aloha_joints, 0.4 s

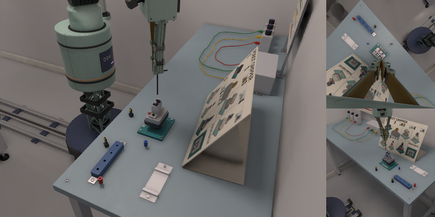R joints 34 28 106 1 45 -73, 629 -393 249, 1 0 -100, -63 78 0, 3. Torso joints 159. Camera 928 -1038 629, -31 73 -61, 91 41 2
[0.586, 0.496, 1.859, 0.015, 0.779, -1.274, 0.02, 0.159]

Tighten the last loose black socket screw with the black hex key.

[0.579, 0.504, 1.872, 0.018, 0.766, -1.942, 0.00, 0.159]
